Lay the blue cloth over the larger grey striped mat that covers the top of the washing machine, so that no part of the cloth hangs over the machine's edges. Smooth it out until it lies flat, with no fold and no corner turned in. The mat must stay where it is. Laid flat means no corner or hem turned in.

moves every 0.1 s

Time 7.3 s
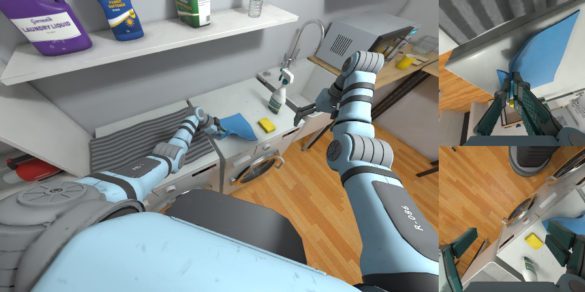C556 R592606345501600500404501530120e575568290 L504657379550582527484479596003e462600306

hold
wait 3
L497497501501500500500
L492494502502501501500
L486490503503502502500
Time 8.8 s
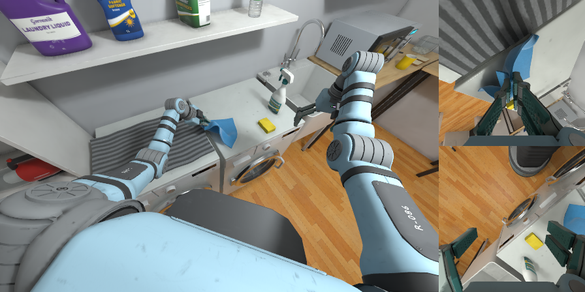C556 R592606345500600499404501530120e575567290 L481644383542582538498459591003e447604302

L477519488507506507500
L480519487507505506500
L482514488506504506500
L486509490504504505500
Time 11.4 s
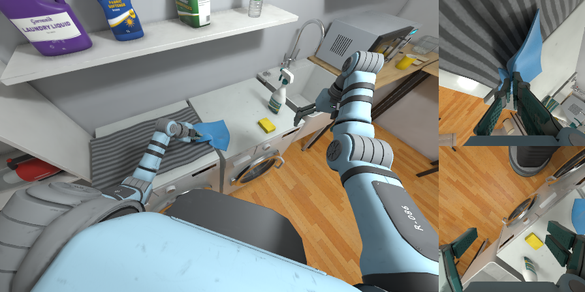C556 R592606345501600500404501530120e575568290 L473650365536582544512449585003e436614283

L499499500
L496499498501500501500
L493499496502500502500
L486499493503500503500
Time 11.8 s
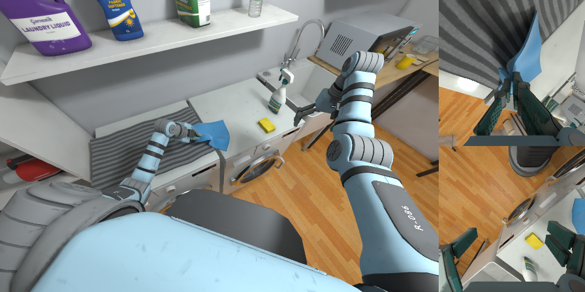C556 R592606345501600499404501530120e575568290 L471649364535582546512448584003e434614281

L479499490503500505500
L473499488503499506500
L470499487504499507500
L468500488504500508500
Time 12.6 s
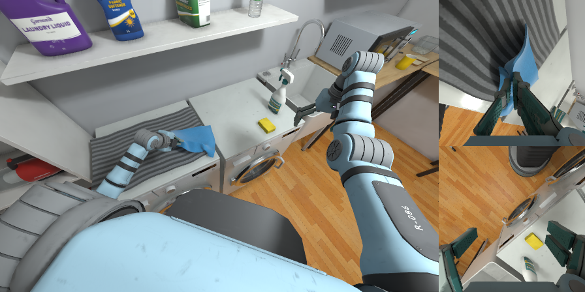C556 R592606345500600499404501530120e575567290 L448649355519582554522443579003e414609269

L488501497501500503500
L495501499500500502500
hold
L500500500
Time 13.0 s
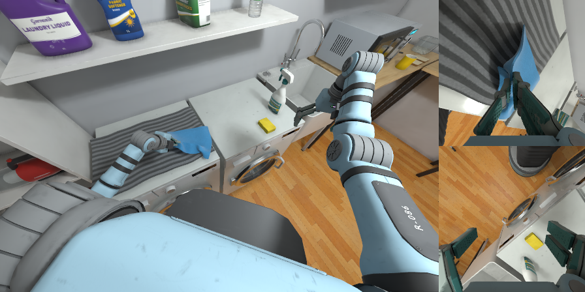C556 R592606345501600500404501530120e575568290 L445650354517582555524443578003e411608268

hold
hold
hold
L499500499
L495500499501501502500
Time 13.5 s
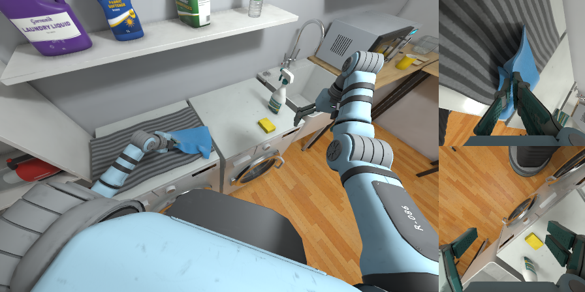C556 R592606345501600500404501530120e575568290 L445649354517582555524443578003e411607268

L489501498501503504500
L480503497501505506500
L471505496502507509500
L461506495503508512500
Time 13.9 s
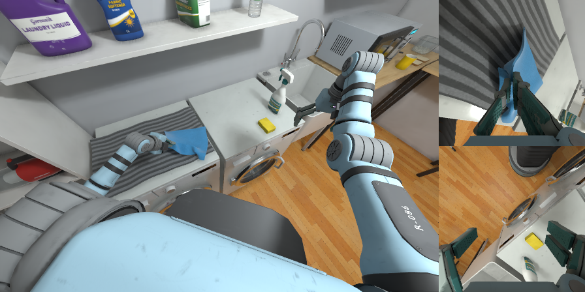C556 R591606345500600500404501530120e575568290 L439650354514582555532444576003e404603267

L456507495503509513500
L453507496502509513500
L453506499502508513500
L453506502501508513500
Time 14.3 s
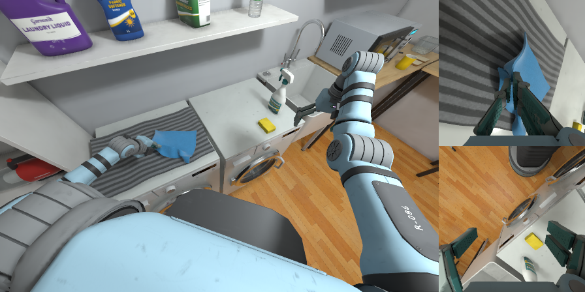C556 R592606345501600500404501530120e575568290 L418654352506582557553449568003e394591265

L454506503500508512500
L452506504500507512500
L453506504501507512500
L457505503501506511500
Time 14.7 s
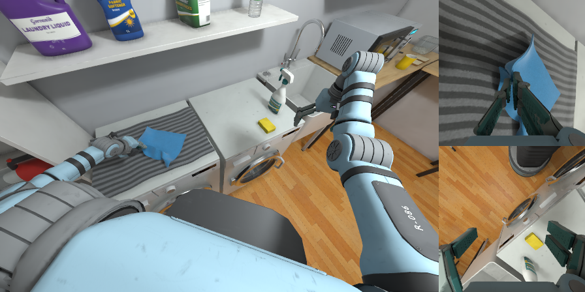C556 R592606345500600500404501530120e575568290 L398656353500582557568459560003e390584266

L462504501500505509540
L471503499500503506540
L480502499500502504540
L489502498500500502540
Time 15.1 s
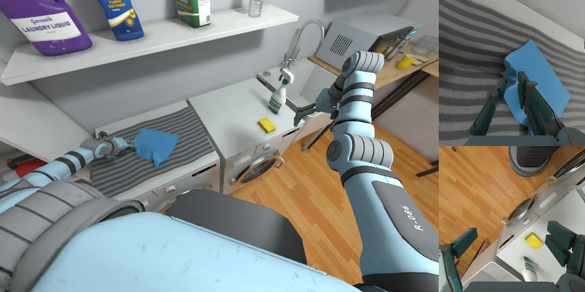C556 R592606345501600500404501530120e575568290 L385658353496582557575465556032e389582267

L495501498500500501538
hold
hold
L500500500
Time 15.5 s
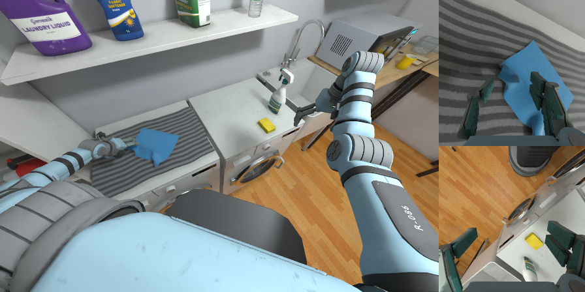C556 R592606345501600500404501530120e575568290 L384658353495582557576466556070e389582267

hold
hold
hold
L504494501501496498500
L508488504501492496500
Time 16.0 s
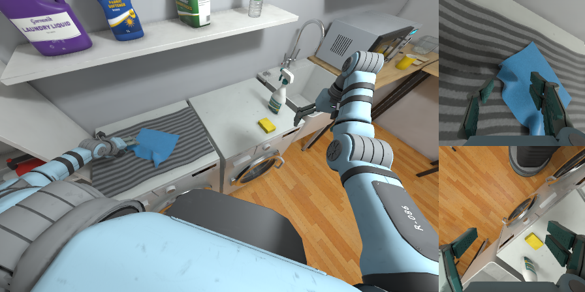C556 R592606345501600499404501530120e575568290 L385656353495582557573464558070e388581267

L514482507502487492500
L520478510503481488480
L524482511504475484500
L526489511505472482500
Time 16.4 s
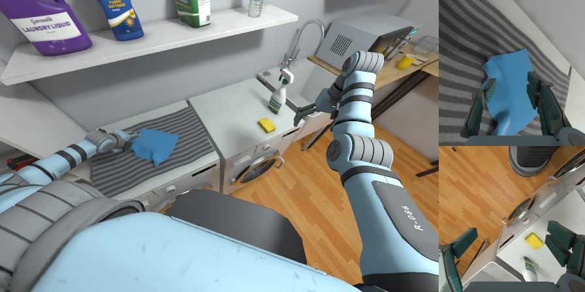C556 R592606345501600500404501530120e575568290 L392649357492581559550452572059e387579269

L526497510506470480500
L526501510506469480500
L526502510505469480500
L527502510505468480500
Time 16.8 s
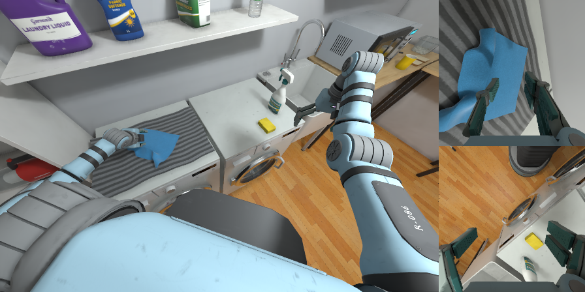C556 R592606345501600500404501530120e575568290 L404649362487579560491438578050e395591270

L527502510506469480500
L526503510506469480500
L526503510506468480500
L526502509506469481500
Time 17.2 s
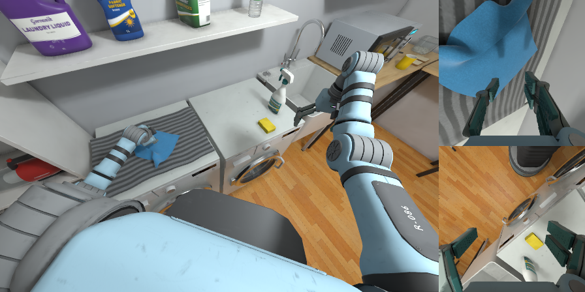C556 R592606345501600500404501530120e575568290 L415650366481578559441443557050e408603274

L526502509505469480500
L526502509505469480500
L526502510506468480500
L527503509506468480500
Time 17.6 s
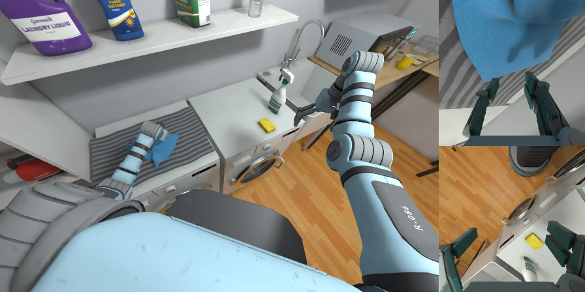C556 R592606345501600500404501530120e575568290 L426651371477580556409463516050e422610280

L526503509505469481500
L523502508504472483500
L518501506504479486500
L512500504503487491500
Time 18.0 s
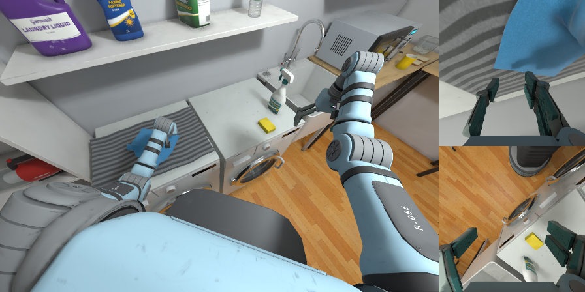C556 R591606345501600500404501530120e575568290 L435652374476582552403484480050e434612285

L506500502502494496500
hold
L499500499500500500500
hold
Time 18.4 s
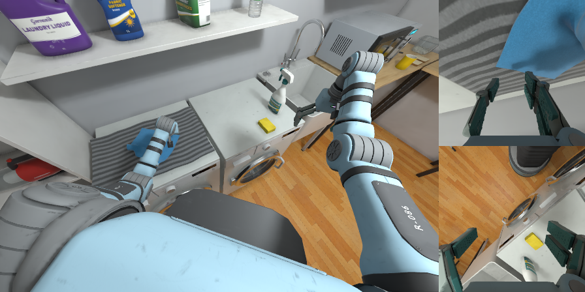C556 R592606345501600500404501530120e575568290 L436652374476582552404487476050e436612286

L500501500
L498507504
L495514508
L492521512500499500500
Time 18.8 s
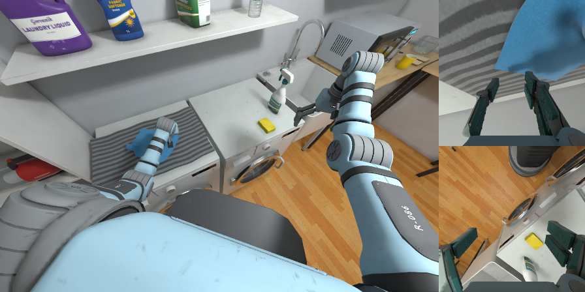C556 R592606345501600500404501530120e575568290 L434656377476582552404486476050e436612287

L491525513
L494525510
L497519504
L499513501
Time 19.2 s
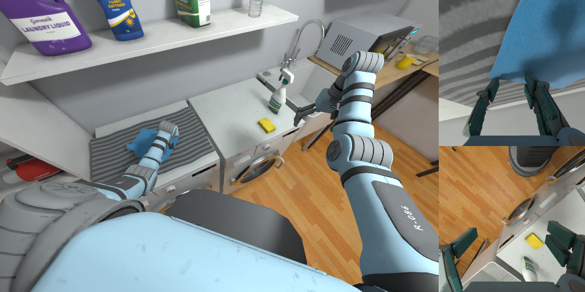C556 R592606345501600500404501530120e575568290 L432666380475582551404486475050e439610291

L500508500
L501504499500501501500
L501502499499503502490
L501502500498505502500
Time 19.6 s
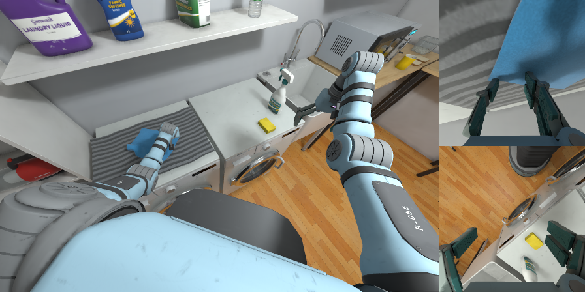C556 R592606345501600500404501530120e575568290 L432667380475582552404484478047e440610292

L500502500498505503490
L500502500498506504490
L500502500498506504490
L500502500499504502500
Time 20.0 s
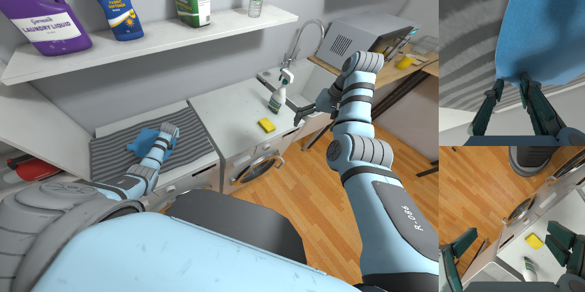C556 R592606345501600500404501530120e575568290 L432667380475582552403478486030e440610292

hold
hold
L500502500499500500490
hold
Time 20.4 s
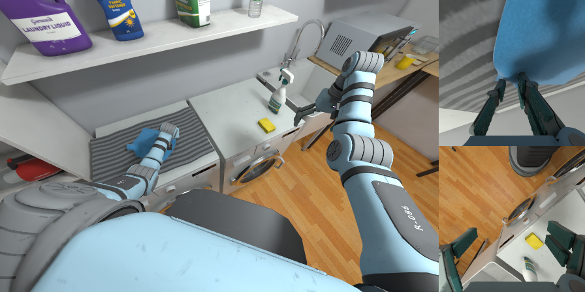C556 R592606345501600500404501530120e575568290 L432667380474582552403478487021e440610292

L500501500
hold
hold
L501502500500500499490
L501502500500500499490
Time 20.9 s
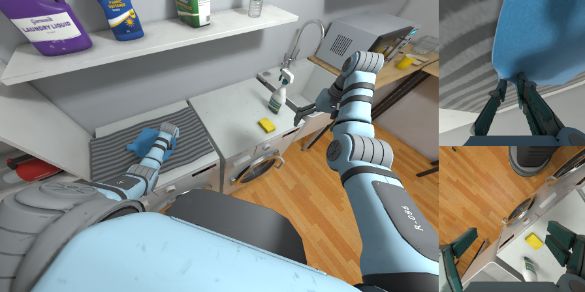C556 R592606345501600500404501530120e575568290 L432667380475582552403478487014e440610292

L501502500500500499493
L501502500500500499494
hold
hold
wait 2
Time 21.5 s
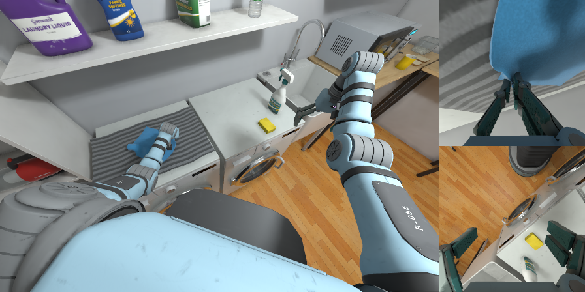C556 R592606345501600500404501530120e575568290 L432667380475582552403478488005e440610292

L501502500500500500490
hold
L502501500
L502496500
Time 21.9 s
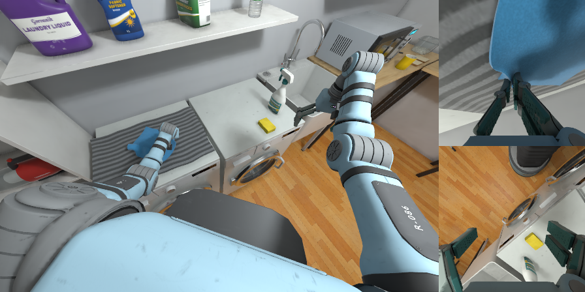C556 R592606345501600500404501530120e575568290 L432667380474581552403478488004e440610292

L503490501
L505482503
L508478505
L510479506
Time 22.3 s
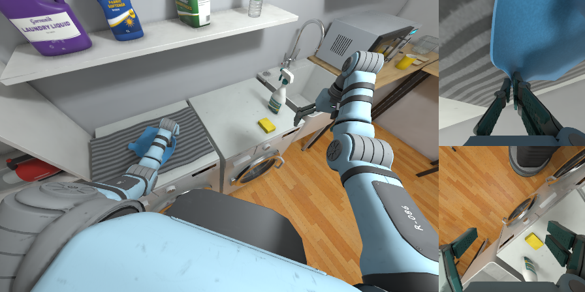C556 R592606345501600499404501530120e575567290 L434661381475582552403478488004e440610292

L510482506
L507489504
hold
hold
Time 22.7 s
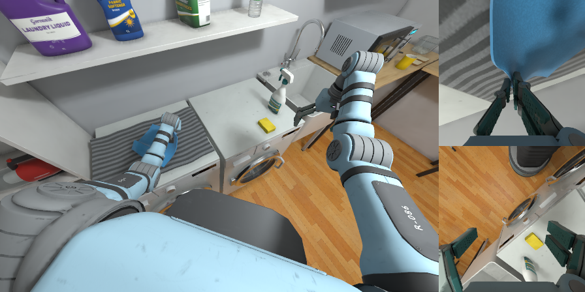C556 R591606345501600500404501529120e575568290 L437656383475582552403478488004e441609294

hold
hold
L500499500500498499500
L501498500501496498500
L503497500502494497500
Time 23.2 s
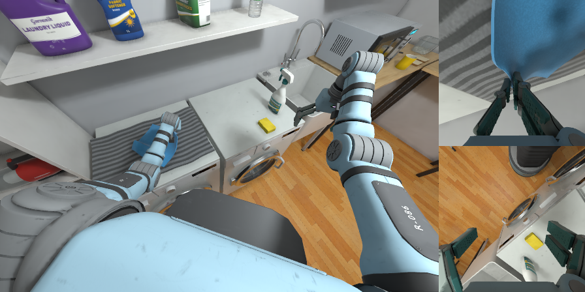C556 R592606345501600500404501530120e575568290 L437656383475582552403480485004e442609294

L505497499502491495500
L507497501503488494500
L509497504503487494500
L512501509503487493500
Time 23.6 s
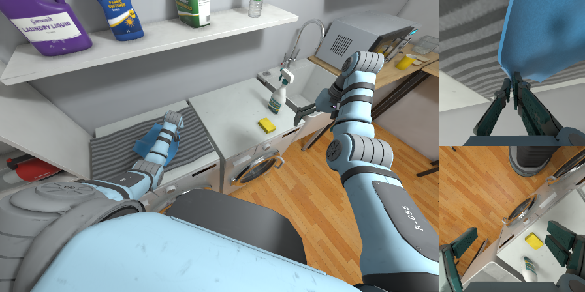C556 R592606345501600500404501530120e575568290 L439655383473582551405487471004e445609295

L515504514504487493500
L519505518504488494500
L520505520503491495540
L519503519502494497540
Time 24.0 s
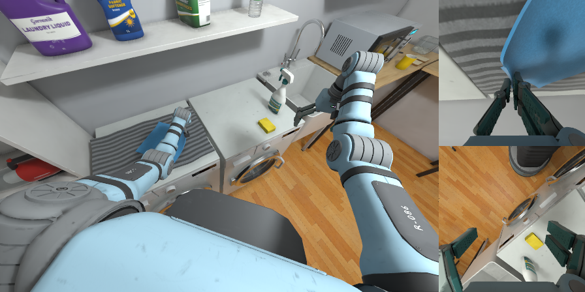C556 R592606345501600500404501530120e575568290 L447657391471582549412497453007e453603303

L517501516502497498540
L512499510501499499540
L507499506500500499540
L503499503500501499530
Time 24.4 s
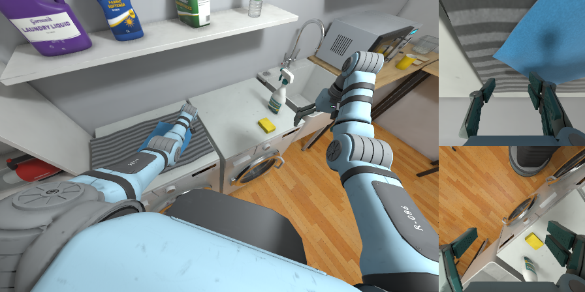C556 R591606345501600500404501530120e575568290 L452657396471582549413499450064e459595310

hold
L500500500500500500500
hold
hold
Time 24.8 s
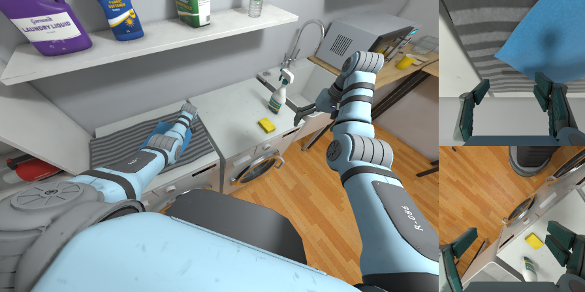C556 R592606345501600500404501530120e575568290 L452657396472582550413500451085e459595310

hold
L500496500
L499491499
L499485494
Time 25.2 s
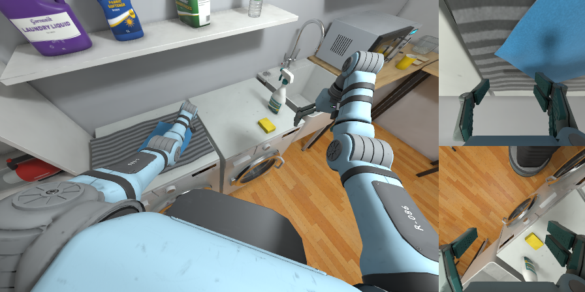C556 R592606345501600499404501530120e575568290 L452655396472582549413500451085e458596309

L500480486
L500477475500499500500
L500477465500498500500
L500479457500497501500
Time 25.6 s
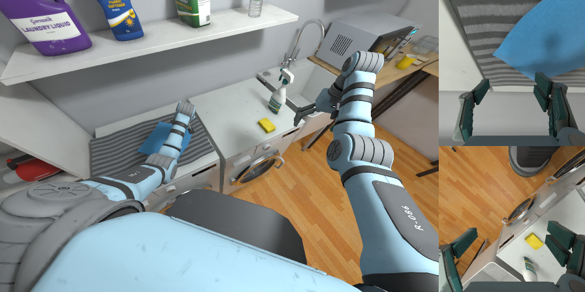C556 R592606345500600499404501530120e575567290 L452644384472582550414501450085e455606299

L500481451
L500482451499497501500
L500482451
L500485456498497500500
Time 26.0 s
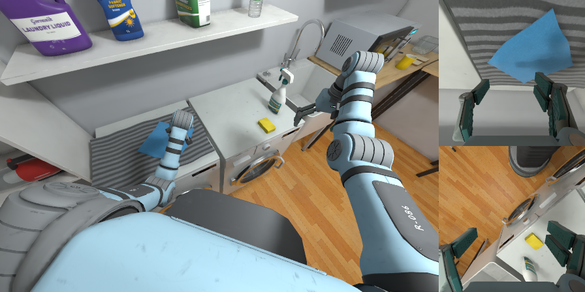C556 R592606345500600499404501530120e575567290 L453636363470581550415501448085e453615285

L499487462
L499491473
L500495484499498501500
L500497492
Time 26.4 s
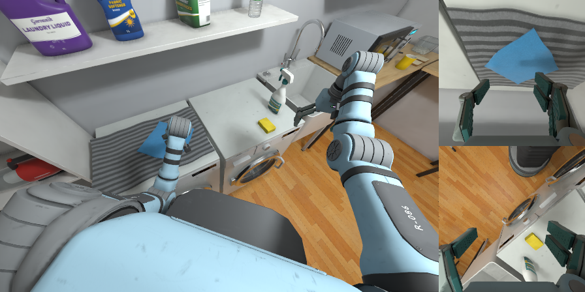C556 R592606345501600499404501530120e575567290 L453632353469581549416501446085e454618277

hold
hold
hold
hold
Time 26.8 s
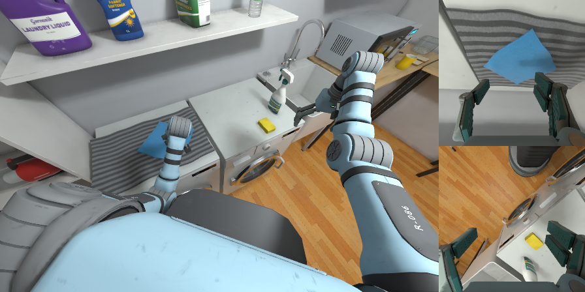C556 R592606345501600499404501530120e575568290 L453632352469582548416500446085e455618277

hold
hold
hold
hold
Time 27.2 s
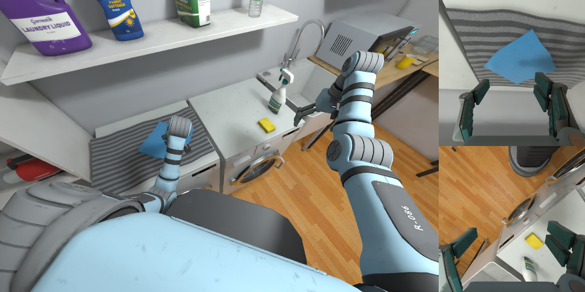C556 R592606345501600500404501530120e575568290 L453632352469582548416500445085e455618277

hold
hold
hold
hold
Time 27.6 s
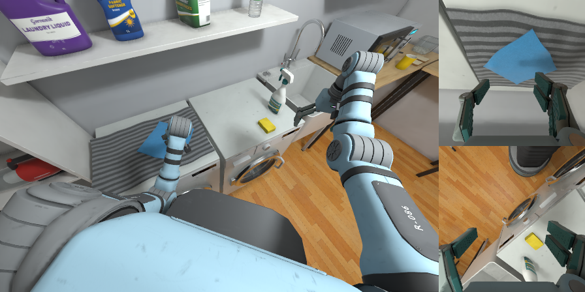C556 R592606345501600500404501530120e575568290 L453632352469582548416500445085e455618277

done
